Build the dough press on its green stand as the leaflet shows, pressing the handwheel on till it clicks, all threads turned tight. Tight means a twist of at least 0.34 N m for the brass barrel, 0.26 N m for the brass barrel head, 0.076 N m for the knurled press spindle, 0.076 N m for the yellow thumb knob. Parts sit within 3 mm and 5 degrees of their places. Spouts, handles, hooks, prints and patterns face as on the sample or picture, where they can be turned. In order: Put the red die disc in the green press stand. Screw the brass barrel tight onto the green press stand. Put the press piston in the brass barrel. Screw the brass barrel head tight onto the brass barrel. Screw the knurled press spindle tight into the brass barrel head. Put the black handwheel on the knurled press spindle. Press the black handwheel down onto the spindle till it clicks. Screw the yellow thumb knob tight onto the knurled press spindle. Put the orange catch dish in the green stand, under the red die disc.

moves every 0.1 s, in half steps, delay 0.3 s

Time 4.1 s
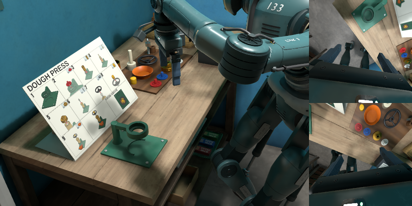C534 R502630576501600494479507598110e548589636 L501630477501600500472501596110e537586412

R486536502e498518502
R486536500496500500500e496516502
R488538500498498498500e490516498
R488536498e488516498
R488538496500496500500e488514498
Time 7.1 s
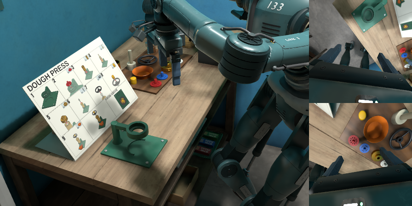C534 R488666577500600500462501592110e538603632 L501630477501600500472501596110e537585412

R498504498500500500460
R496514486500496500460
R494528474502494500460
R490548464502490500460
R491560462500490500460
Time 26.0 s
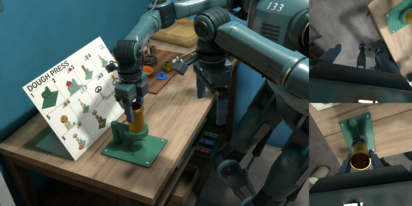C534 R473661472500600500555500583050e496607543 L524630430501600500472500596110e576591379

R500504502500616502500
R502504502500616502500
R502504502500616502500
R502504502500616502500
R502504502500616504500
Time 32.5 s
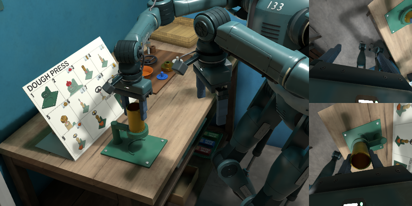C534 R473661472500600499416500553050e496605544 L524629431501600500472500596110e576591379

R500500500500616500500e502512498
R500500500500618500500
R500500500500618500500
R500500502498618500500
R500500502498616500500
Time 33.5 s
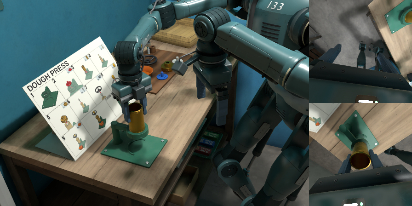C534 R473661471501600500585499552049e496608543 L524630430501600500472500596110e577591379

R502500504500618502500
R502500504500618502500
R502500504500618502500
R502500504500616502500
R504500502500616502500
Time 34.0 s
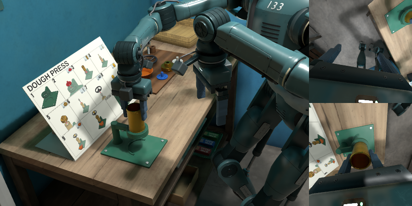C534 R473661471501600500588499453049e497609543 L524630430501600500472500596110e577591379

R504500502500616502500
R504500502500616502500
R504500502500616502500
R504500502500618500500
R504500500500618500500e504518498
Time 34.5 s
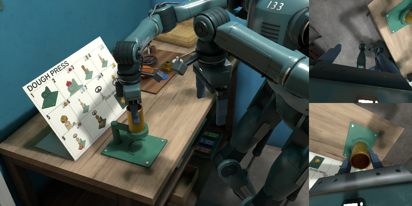C534 R473661472501600500504500400049e497611543 L524630430501600500472500596110e576591379

R504500500500616500500
R504500500500616500500
R504500500500616500500
R504500500500610502500
R502500500500570502500
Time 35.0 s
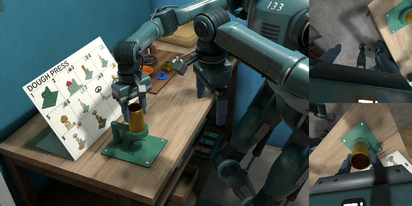C534 R473662472500600500416500446049e498615542 L524630431501600500472500596110e576591379

R502500500500528502500
hold
hold
R502500500500498502511
hold
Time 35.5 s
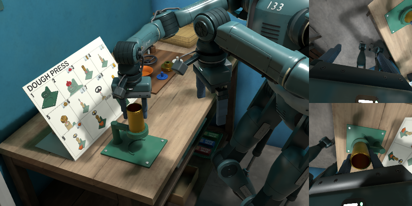C534 R473662472501600500400501507049e498617542 L524629431501600500472500596110e576591379

hold
hold
R498500500500492500500
R500500500500456500500
R500500500500416500500
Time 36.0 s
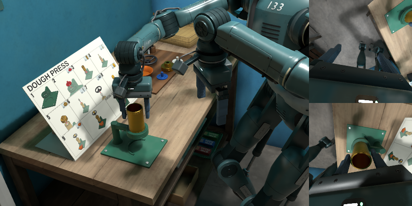C534 R473662472500600500400500506060e498617542 L524629431501600500472500596110e576591379

R500500500500394500500
R498500498500390500500
R500500498502388500500
R500500500502388500500
R500498500500388500500
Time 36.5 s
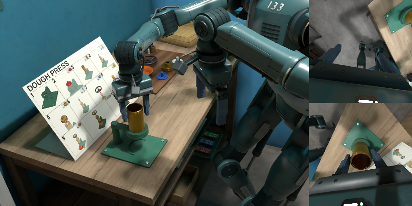C534 R473662472500600500414500449060e498615543 L524629431501600500472500596110e576591379

R500498500500388500500
R500500500500388500500
R500500500502388498500
R500500500502388500500
R500500498500388500500
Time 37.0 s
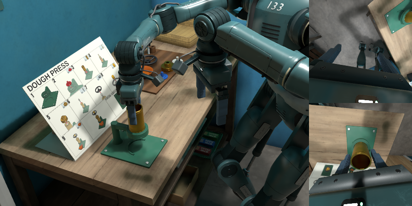C534 R473662472500600500496500400060e497612543 L524629431501600500472500596110e576591379

R500500500500388500500
R500500502500390500500
R500500500500388500500
R500500500502388500500
R500500500502388500500
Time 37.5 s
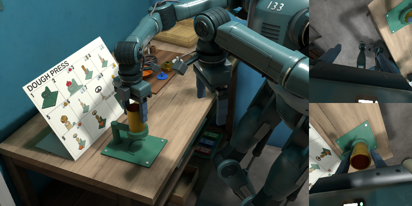C534 R473662472500600500582500442060e497610543 L524629431501600500472500596110e576591379

R500500500500390498500
R500500500500388498500
R500500500500388500500e500502500
R500500500500388500500
R500500500502396500500
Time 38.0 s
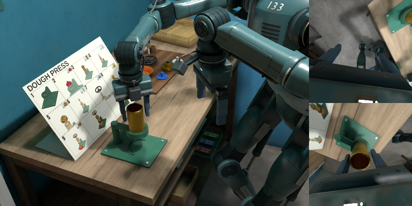C534 R473662472500600500593500537060e496608544 L524629431501600500472500596110e576591379

R498500500502434500500
R500500500500472500500
hold
R500500500500500500460
R500500500500502500460
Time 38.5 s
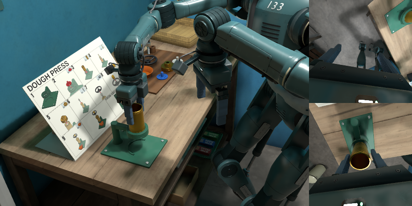C534 R473662472500600500539500592060e496607543 L524630431501600500472500596110e576591379

R500500500500502500460
R502500502500500500460
R502500502500508500490
R502500502500544500490
R502500502500584500490
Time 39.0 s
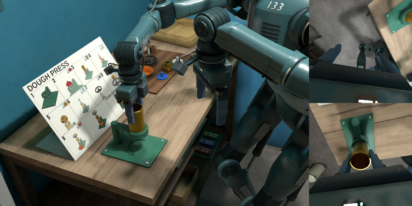C534 R473662472500600500538500592050e496607543 L524630430501600500472500596110e577591379

R502500502500608500500
R502500502500614500500
R502500502498612500500
R502500502498612502500
R502500502498614502500
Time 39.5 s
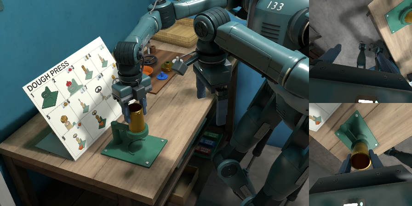C534 R473662472500600500583500555050e496608543 L524630430501600500472500596110e577591379

R502500502498614502500
R502500502498612502500
R502500502500612502500
R502500502500614502500
R502500502500614502500
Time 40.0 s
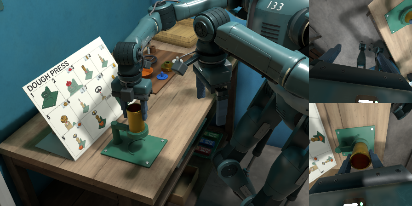C534 R473662472501600500592499460050e497609543 L524630430501600500472500596110e576591379

R502500502500614502500
R502500502500612502500e502516500
R502500502500612502500
R502500502500612502500
R502500502500614502500
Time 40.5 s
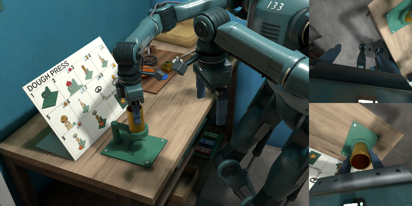C534 R473662472501600500517500401050e497611543 L524630430501600500472500596110e576591379

R502500502500614502500
R502500502500612502500
R502500502500614502500
R500500502500616502500
R502500502500612502500
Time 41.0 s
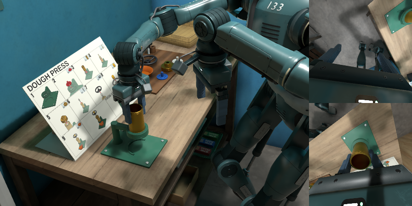C534 R473662472501600500427500432050e497614543 L524630430501600500472500596110e576591379

R502500502500574500500
hold
hold
R502500502500506502500
hold
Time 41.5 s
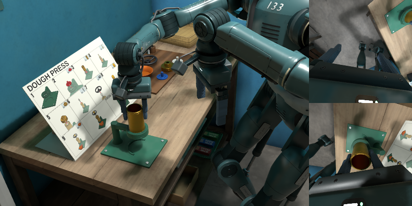C534 R473662472501600500400501503050e498616542 L524630430501600500472500596110e576591379

hold
R502500502500502502511
hold
hold
R500500500500502500500
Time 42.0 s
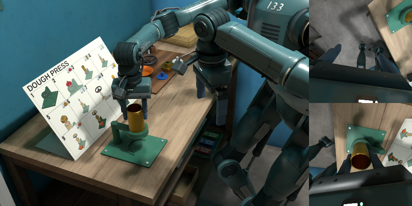C534 R473662472501600500400501505050e498616542 L524630430501600500472500596110e576591379

R500500500500494500500
R500500500500456500500
R498500500500416500500
R498500498500394500500
R498500498500390500500
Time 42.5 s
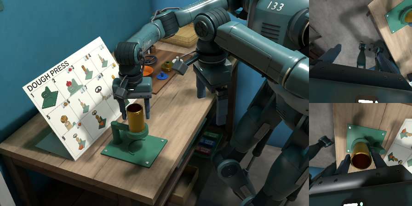C534 R473662472500600500400500501061e498616542 L524629431501600500472500596110e576591379

R500500500502390500500
R500500500502390500500
R500500500500388500500
R500500500500396500500
R500500500500432500500
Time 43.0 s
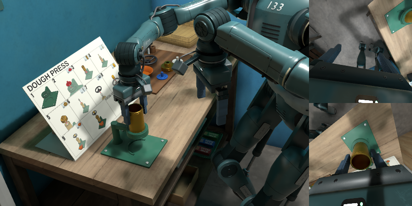C534 R473662472500600500440500420061e497614543 L524629431501600500472500596110e576591379

hold
hold
R500500500500500500460
R500500500500500500460
R500500500500500500460
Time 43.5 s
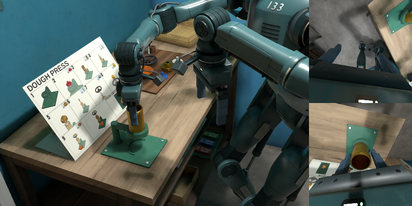C534 R473662472500600500496500400061e497612543 L524629431501600500472500596110e576591379

R500500500500500500460
R500500500500508500490
R500500500500544500490
R500500500500586500490
R500500500500610500500
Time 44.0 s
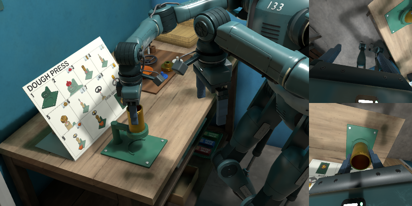C534 R473662472500600500496500400050e497612543 L524629431501600500472500596110e576591379

R500500502500618500500e504516496
R500500502500618500500
R500500502500618500500
R500500502498618500500
R500500504498610502500
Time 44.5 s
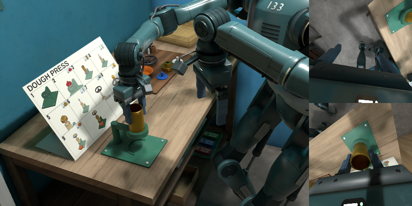C534 R473662471500600500427500431050e497614542 L524629430501600500472500596110e576591379

R500500504500572500500
R502500502500532502500
hold
hold
R502500500500502502514
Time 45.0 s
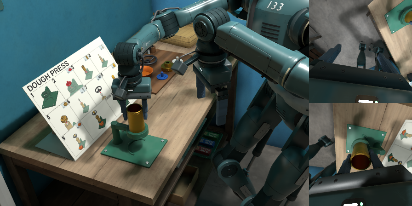C534 R473662472501600500400501505050e498616542 L524630431501600500472500596110e576591379

hold
hold
hold
R498498500
R500482500
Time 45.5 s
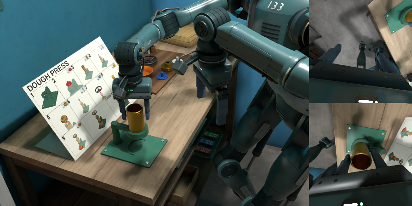C534 R473662472500600500400500507064e498617542 L524629431501600500472500596110e576591379

R500462500
R500438500
R500424504
R504430530
R507452562500498498472
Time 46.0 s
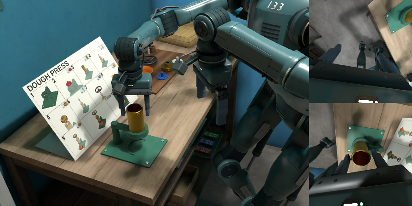C534 R473657472500600500400500507064e498615542 L524629431501600500472500596110e576591379

R509478594500496498500e483490596
R512496612500496500500e486480622
R516506622500496500500e496486630
R516512626500494498500
R514516628500494498500
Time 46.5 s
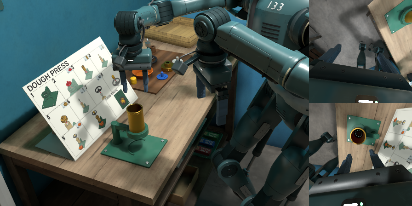C534 R475645486500600500400500505048e495609553 L524630431501600500472500596110e576591379

R510518630500494498500
R508518630502494498500
R502518630502494500500
R494518630502494500500
R488518630
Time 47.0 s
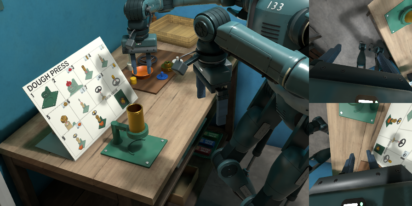C534 R478648519500600499400500501036e498609586 L524630431501600500472500596110e577591379

R482516628500496498500
R478516628500494498500
R470516626502494500500
R466516624502494500500
R460516621
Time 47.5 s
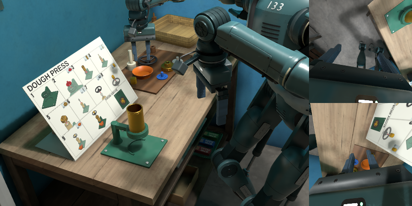C534 R475652552500600499400500496036e513609613 L524629431501600500472500596110e577591379

R458516623500494500500
R458518621502494500500
R458520617502494500500
R463526605
R469530588500496502500
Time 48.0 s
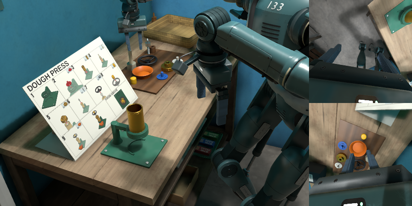C534 R466656584501600499400501491036e527606625 L524629431501600500472500596110e577591379

R479534556
R490532528502498500500
R496522508
hold
hold
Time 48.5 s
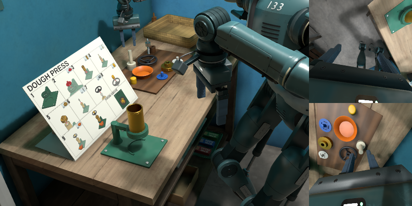C534 R458664605500600499401500488036e530606627 L524629431501600500472500596110e576591379

hold
hold
R502510500
R502520502
R502526502
R500522500
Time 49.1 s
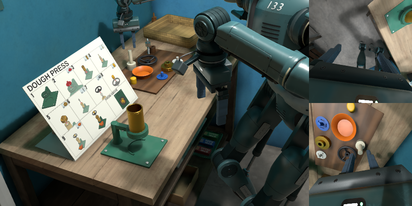C534 R457666606500600500401500488036e529607627 L524629431501600500472500596110e576591379

R500514500
hold
hold
R500500500500500500464
hold
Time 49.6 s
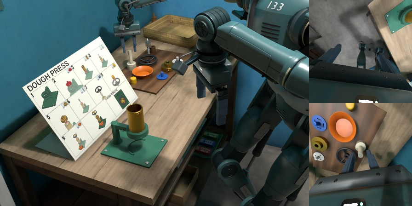C534 R458671606500600500401500488036e530608627 L524629431501600500472500596110e576591379

hold
hold
hold
hold
hold
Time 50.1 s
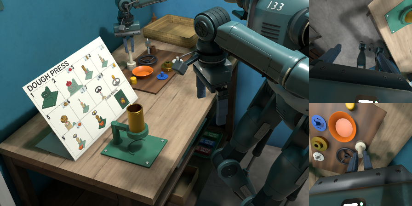C534 R458671606500600500401500488015e530608627 L524629431501600500472500596110e576591379

hold
R500482500
R502460496
R508436476
R517426450500498500500
R527430422500496500500
R535440400498496500500
R540452385498496500500
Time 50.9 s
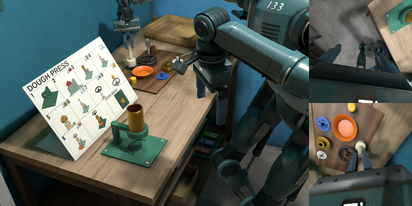C534 R458664604500600500401500488015e530607627 L524629431501600500472500596110e576591379

R542462379498494500500e470500480
R542468377500494500500e460498471
R540470379500494498500
R536470374498494498500
R532470374
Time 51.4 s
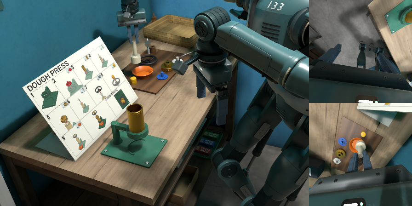C534 R468649579500600500401500484015e526605625 L524629431501600500472500596110e576591379

R526468374498496500500e435496429
R520468372500494500500e435472423
R514470370500494500500e435454411
R508470372498494500500e443448405 Le500502500
R500468372498494500500e451450397
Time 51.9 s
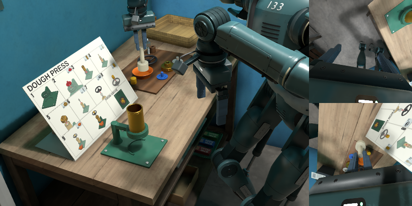C534 R477641547500600500402500479015e511606611 L524629431501600500472501596110e576591379

R494468372498494500500e460448389
R490470372500494500500e468458380
R488470372e478470376
R486470372498496502500e488476374
R484472374498494502500
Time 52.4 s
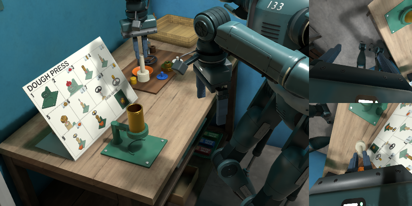C534 R478633514501600500403501474015e497593585 L524629431501600500472501596110e576591379

R484478384498494502500
R487488398
R491504430498496500500
R495518462
R494518488
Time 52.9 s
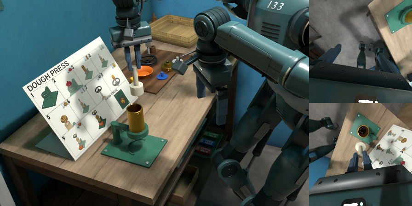C534 R475626482500600501405501470015e495586552 L524629431501600500472501596110e576591379

hold
hold
hold
hold
R500508502
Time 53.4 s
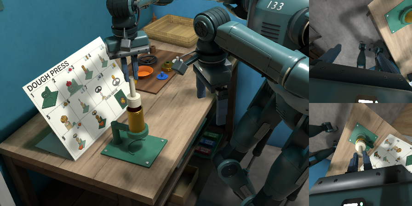C534 R474628472500600500405500468015e497587542 L524629431501600500472500596110e576591379

R498516502
R498520502
R500518500
R500516500
R500514500
hold
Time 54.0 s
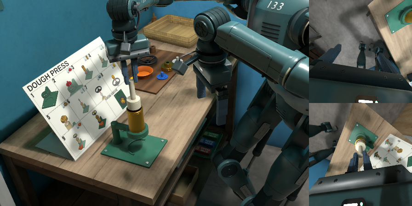C534 R473631472500600500405500468015e497588543 L524630431501600500472500596110e576591379

hold
hold
R500516500
R500534500
R500548500
R500552500
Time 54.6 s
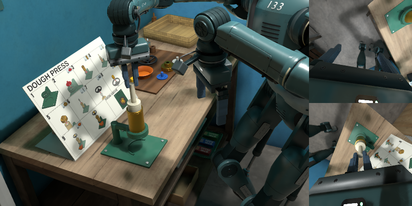C534 R473633472501600500405500468015e496590543 L524629431501600500472500596110e576591379

R500554500
R500552500
R500540500
R500530500
R500522500500500502500
